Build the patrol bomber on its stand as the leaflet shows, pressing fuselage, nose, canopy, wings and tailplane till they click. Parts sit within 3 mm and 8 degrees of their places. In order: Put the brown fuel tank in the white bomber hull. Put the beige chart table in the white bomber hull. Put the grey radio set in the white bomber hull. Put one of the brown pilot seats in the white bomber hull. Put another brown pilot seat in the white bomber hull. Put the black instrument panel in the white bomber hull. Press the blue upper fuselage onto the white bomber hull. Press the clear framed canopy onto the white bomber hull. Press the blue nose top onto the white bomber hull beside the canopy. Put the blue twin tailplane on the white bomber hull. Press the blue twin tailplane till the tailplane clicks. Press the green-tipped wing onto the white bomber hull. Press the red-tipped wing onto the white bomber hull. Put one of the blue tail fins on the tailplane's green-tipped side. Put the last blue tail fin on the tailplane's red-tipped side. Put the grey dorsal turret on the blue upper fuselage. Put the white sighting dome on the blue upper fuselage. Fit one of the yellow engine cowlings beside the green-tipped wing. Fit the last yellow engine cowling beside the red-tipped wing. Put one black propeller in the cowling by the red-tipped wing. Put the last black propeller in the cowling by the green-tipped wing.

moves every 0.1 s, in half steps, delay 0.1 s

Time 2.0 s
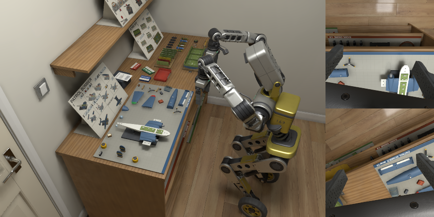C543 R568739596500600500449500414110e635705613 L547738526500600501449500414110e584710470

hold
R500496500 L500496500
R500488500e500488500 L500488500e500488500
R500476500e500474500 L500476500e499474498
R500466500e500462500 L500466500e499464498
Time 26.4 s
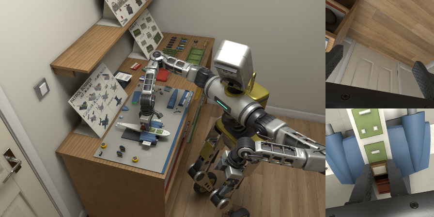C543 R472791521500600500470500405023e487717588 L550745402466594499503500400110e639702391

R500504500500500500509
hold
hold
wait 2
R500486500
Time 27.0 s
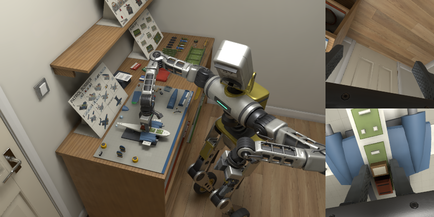C543 R472792521500600500470500405032e487717588 L549745402466594499503500400110e639702391

R500472504500502500500
R506464526500518500500
R510466554500536500508
R514482587500556500500
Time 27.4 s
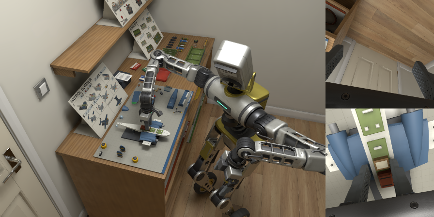C543 R472787523500600500465500406032e489716592 L549746402466594499503500400110e639702391

R518498609500572500500
R521506621500580500500
R522508622502582499500
R522508622502582499500
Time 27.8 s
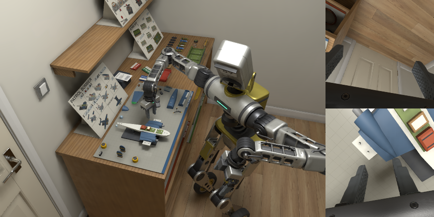C543 R476785545500600499424499435040e506724610 L549746402466594499503500400110e639702391

R521510621502582499500e619556548
R522512622502582499500e615552531
R522512622500582500500e612542519
R520516623502582499500e601530510
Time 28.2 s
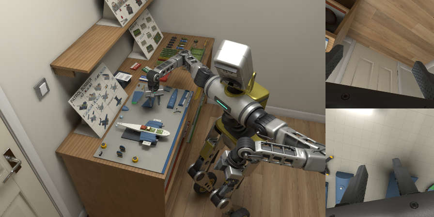C543 R480787571500600500400500491040e532736621 L549745402466594499503500400110e639701391

R519520621502580499500e589526502
R519522621502580499500e578522498
R520526619502580499500e566502498
R520528612502576499500e551488499
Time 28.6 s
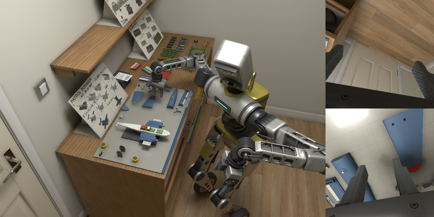C543 R485791597500600499413500550040e552742622 L549746402466594499503500400110e639702391

R518528602502568499500
R511522579501552502500
R508514555501534502500
R504506526502518499500
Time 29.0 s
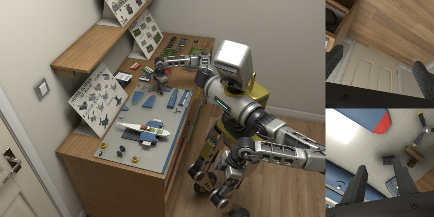C543 R489796617500600499445501584040e561741622 L549745402466594499503500400110e639702391

R501502508
hold
hold
R499514498
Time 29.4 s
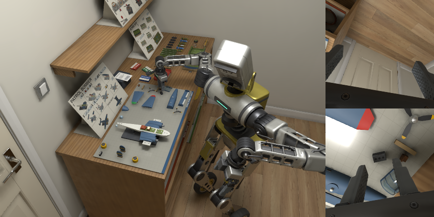C543 R489797622500600500455500589040e561741622 L549746402466594499503500400110e639702391

R499528498e503514497
R500536500
R500540500
R500534500
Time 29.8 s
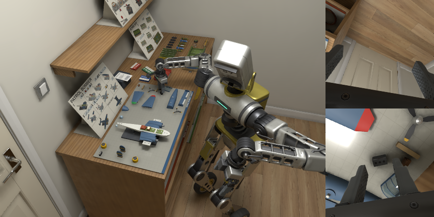C543 R489801622500600500455500589040e561743621 L549746402466594499503500400110e639702391

R500524500
R500512500
R500504500
hold
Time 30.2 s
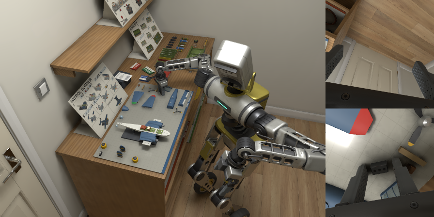C543 R489808622501600500455500589040e561743621 L549745402466594499503500400110e639702391

hold
R500500500501500502460
hold
hold
hold
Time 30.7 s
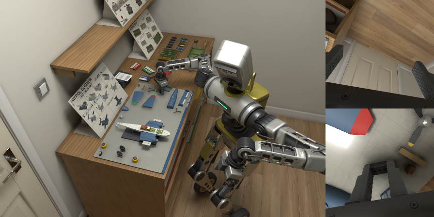C543 R489808622500600500455500589023e561744621 L549745402466594499503500400110e639702391

R498492494499498498500
R499476485499492498500e498498501
R496466461500474500500e501494502
R492466430500454500500e491492504
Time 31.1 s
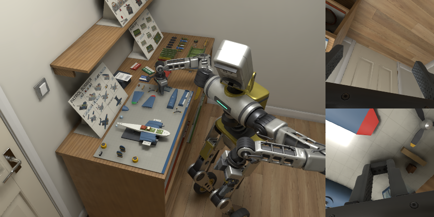C543 R489805620500600500451500587023e561743621 L549745402466594499503500400110e639701391

R489468406500438500500e477486507
R488470391500428500500e464484507
R488472385499424498500e447482508
R487472383497424499500e436484506
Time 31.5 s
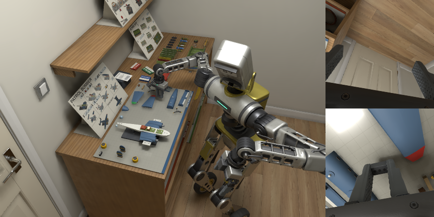C543 R487798599500600501416499554023e556741622 L549745402466594499503500400110e639702391

R488474385497424499500e425486501
R488474385500424500500
R486474385500424500500
R487474383497424499500
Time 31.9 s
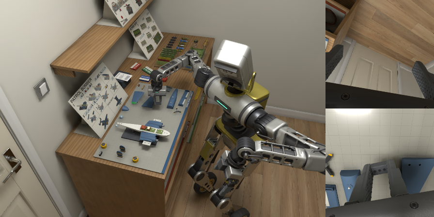C543 R484792577500600501400500506023e540736623 L549745402466594499503500400110e639701391

R487478383497424499500
R487480383498424501500
R487482383500424500500
R487482383500424500500
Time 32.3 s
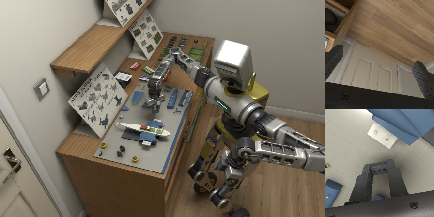C543 R481787548500600500417500444023e514727615 L549745402466594499503500400110e639701391

R486484387497426499500e404448413
R487486394497430499500e418454410
R488494414498444501500e441468424
R495510442498462501500
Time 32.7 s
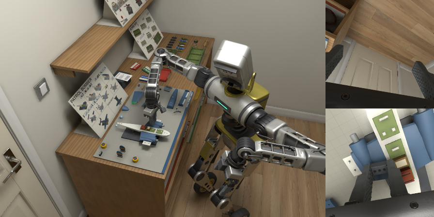C543 R478784525500600501458501409023e492717597 L549745402466594499503500400110e639702391

R495516470498480501500
R496514489
R499510498
R501506502
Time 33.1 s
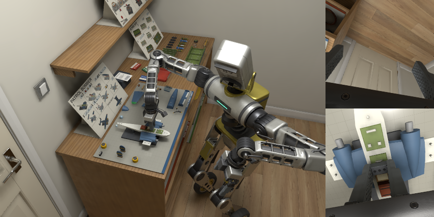C543 R477787519500600500470500405023e487715588 L549746402466594499503500400110e639701391

hold
hold
hold
R500506500
R500510500
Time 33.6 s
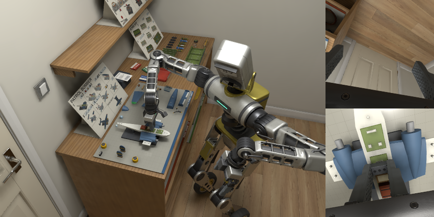C543 R478787519500600500470500405023e487716589 L549746402466594499503500400110e639701391

R500510500
R500508500
R500508500
R500508500
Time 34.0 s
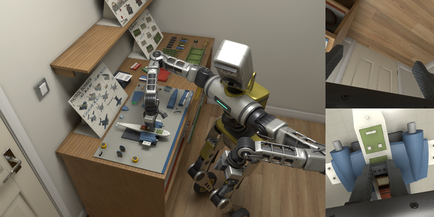C543 R478790519500600500470500405023e487716588 L549745402466594499503500400110e639701391

R500508500
R500510500
hold
hold
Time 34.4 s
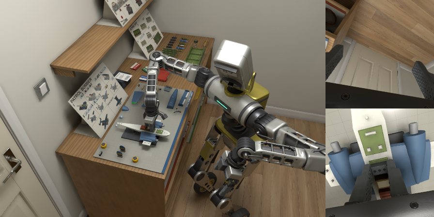C543 R478791519500600500470500405023e486717588 L549745402466594499503500400110e639701391

R500502500500500500510
R500502500500500500509
R500502500
hold
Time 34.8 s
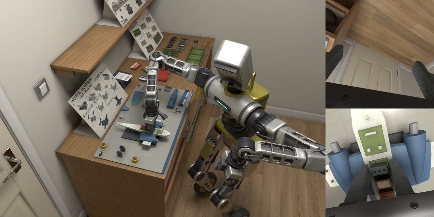C543 R478792519500600500470500405032e486717588 L549746402466594499503500400110e639701391

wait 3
R500478500
R498458505
R493462531500504500500
R487478561502508499492
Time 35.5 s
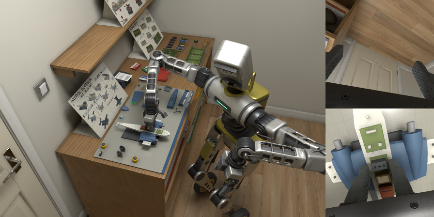C543 R477787519500600500470500405032e487716589 L549746402466594499503500400110e639701391

R480490592500510500500
R474496611500512500500
R471500619500514500500
R471502620502514499500
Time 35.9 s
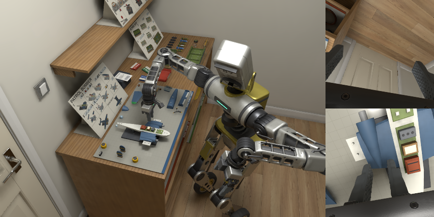C543 R473784537500600500463500407024e499721605 L549746402466594499503500400110e639702391

R471502620502514499500
R471502620503514501500e573536540
R471506620503514501500e565536530
R471508620500514500500e553528520
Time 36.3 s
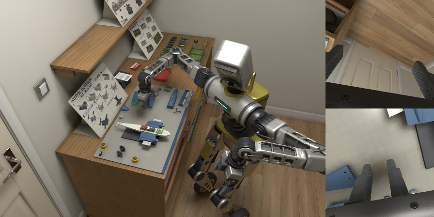C543 R467784563500600500453500412024e516729616 L549746402466594499503500400110e639702391

R471510620500516500500e544520515
R471510620502516499500e531516509
R471512619503514501500
R471516619503514501500
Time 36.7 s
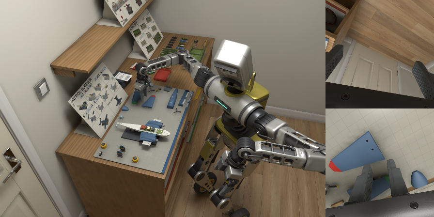C543 R461786590500600499443500418024e527734620 L549745402466594499503500400110e639701391

R471518619503514501500
R469520619501514502500e486498497
R468522617501514502500e474498493
R469524615502514499500e463492487
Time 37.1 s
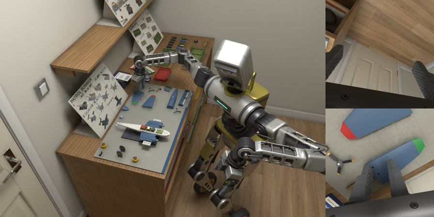C543 R455790616500600499435500424024e527734620 L550746402466594499503500400110e639702391

R472524610502512499500
R472524601503512501500
R479518579503510501500
R482508554503506501500
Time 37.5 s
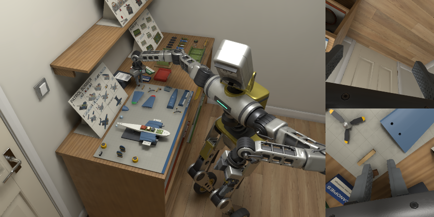C543 R450796639501600499428500431024e517730616 L549745402466594499503500400110e639701391

R487502528503502503500
hold
hold
hold
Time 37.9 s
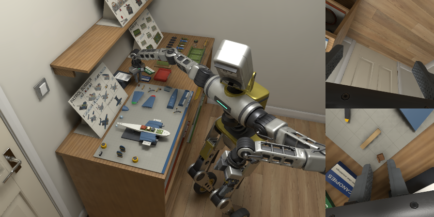C543 R448797646500600500426500433024e510727613 L549746402466594499503500400110e639701391

R497514499500490500500
R499528498500480500500
R500538500500480500500
R500540500500484500500
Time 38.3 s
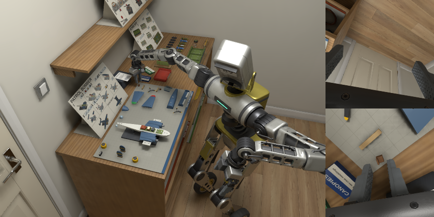C543 R448800646500600500431500427024e509726612 L549746402466594499503500400110e639701391

R500534500e479506485
R500526500e487510488
R500514500e493506492
R498504501e497500497
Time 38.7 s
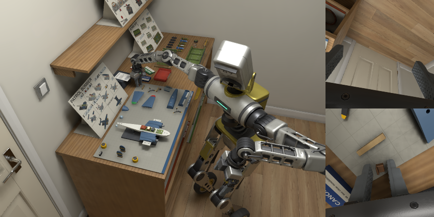C543 R448807646500600500437500423024e504727609 L549746402466594499503500400110e639702391

Re499500498
hold
R500500500500500500476
hold
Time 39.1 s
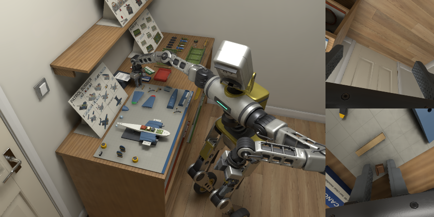C543 R448808646500600500436500423024e503727608 L549746402466594499503500400110e639702391

hold
hold
R502498499
R504482494499496498500
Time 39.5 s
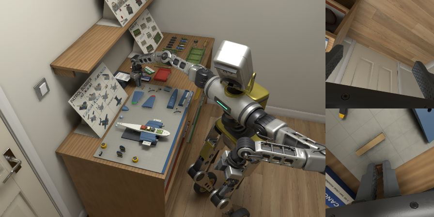C543 R448808646500600500437500423011e504727608 L549745402466594499503500400110e639702391

R506468483497492499500
R513470461498484501500e567512545
R516476442501476502500
R522476429503468501500
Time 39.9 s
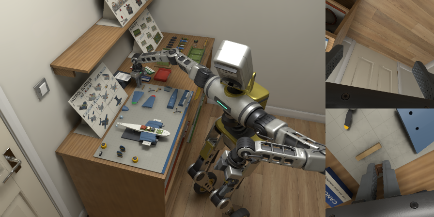C543 R450802640500600499444499417011e513728614 L549745402466594499503500400110e639702391

R527476410502458499500
R534478393499452498500
R534480384499450498500
R536482383499448498500e527504509
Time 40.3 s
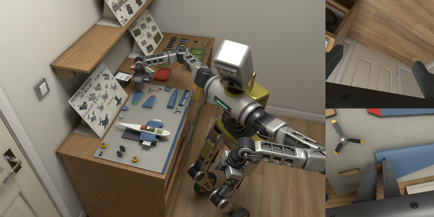C543 R456797620499600501472500404011e526731620 L549746402466594499503500400110e639701391

R536482383499448498500e519506505
R536482383497448499500e507502502
R536482381497448497500e493496498
R536484381499448496500e479492495
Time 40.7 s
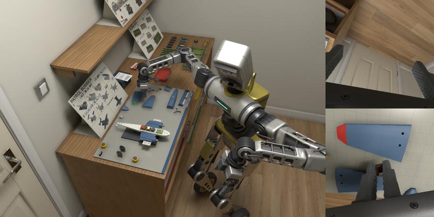C543 R463793595499600501510501401011e531731622 L549745402466594499503500400110e639702391

R536484381499448498500e469494491
R537484380499448498500e458494486
R536486383499448496500
R536490383499448496500
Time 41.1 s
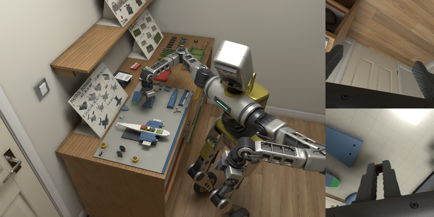C543 R471789570499600501547501412011e525730620 L550745402466594499503500400110e639702391

R536490383499448498500
R536490383499448498500
R536488383497448499500
R535488386497450499500
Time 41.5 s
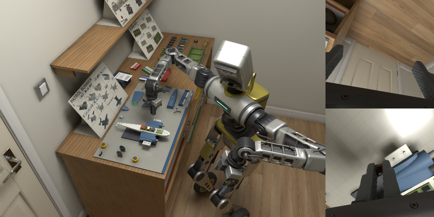C543 R478786545500600501577501436011e509725612 L549745402466594499503500400110e639702391

R533490391500454500500e417468418
R528494406500458500500e429472422
R519502433498470501500e455484438
R513514461497484499500
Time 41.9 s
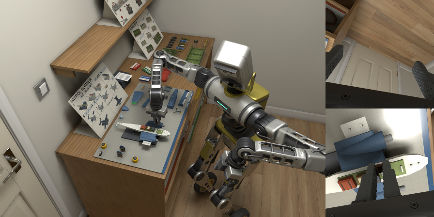C543 R485784523500600501594501465011e491720595 L549745402466594499503500400110e639702391

R505514485499494498500
R501510497
R500508500
hold
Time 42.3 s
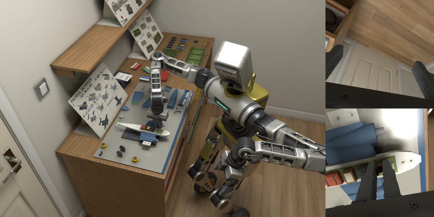C543 R486787519500600500595500470011e488719590 L549745402466594499503500400110e639702391

hold
R499506498
R499512496
R499512496
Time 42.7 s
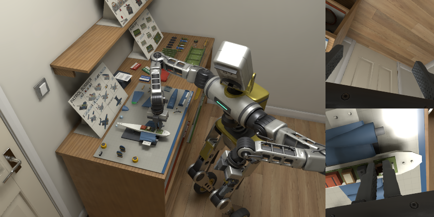C543 R486788519500600500595500470011e487719590 L549745402466594499503500400110e639702391

R497508499
R498506501
R500508500
R500510500
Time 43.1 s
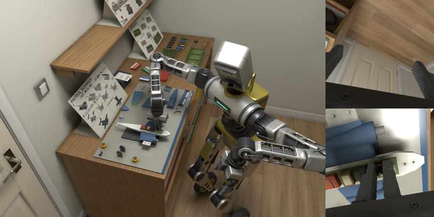C543 R486790519500600500595500470011e487720589 L549745402466594499503500400110e639702391

R500512500
R500514500
hold
hold
R500500500
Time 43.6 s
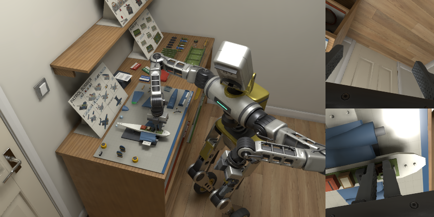C543 R486791519500600500595500470011e487720589 L550745402466594499503500400110e639702391

hold
hold
hold
R500500500500500500510
R500500500500500500506
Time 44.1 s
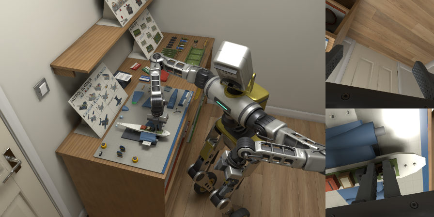C543 R486791519500600500595500470012e487720589 L549745402466594499503500400110e639702391

hold
hold
hold
hold
R500486500
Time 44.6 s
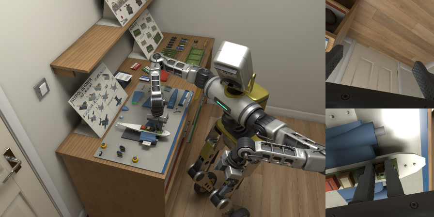C543 R486791519500600500595500470017e487720589 L549745402466594499503500400110e639702391

R501472502500504500500
R502466521500524500500
R500470545500550500507
R501482568500576500500
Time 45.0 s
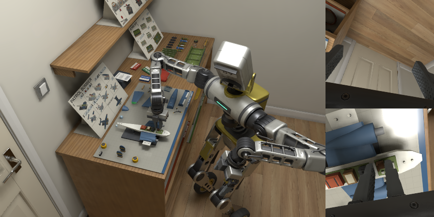C543 R486786520500600500593500463017e488720592 L549746402466594499503500400110e639702391

R500496584500594500500
R502502587500600500500
R502504589500602500500
R502504589502604499500
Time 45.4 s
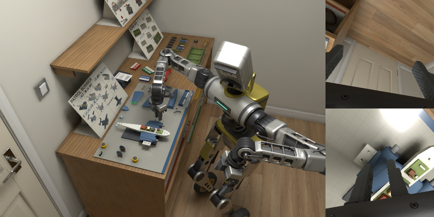C543 R486784537500600499551500414024e503724607 L549745402466594499503500400110e639702391

R502504589502604499500e593532552
R502504589500602500500e596534542
R500504588500602500500e592532533
R500504590502602499500e587526524
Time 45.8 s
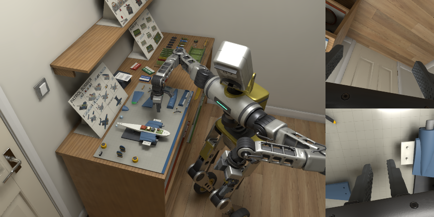C543 R487785557500600499476499403024e523731619 L549745402466594499503500400110e639702391

R500504590502602499500e581524516
R502506589502602499500e577520511
R502508587500602500500e571518505
R502510589500602500500e563514501
